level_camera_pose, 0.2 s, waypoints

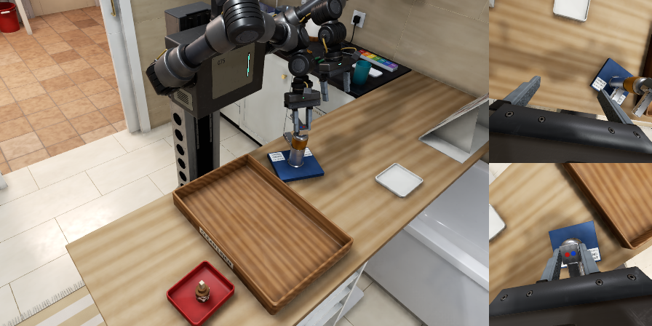R 231 698 965, 11 93 -35, -96 1 -27, 34. L 372 656 1130, 23 93 -29, -79 0 -62, 110. Base. Camera 1728, 3 67 74, 100 -5 0
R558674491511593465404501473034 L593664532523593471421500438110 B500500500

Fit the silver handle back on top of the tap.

R558678491509594466404500473000 L593664532522593471421500438110
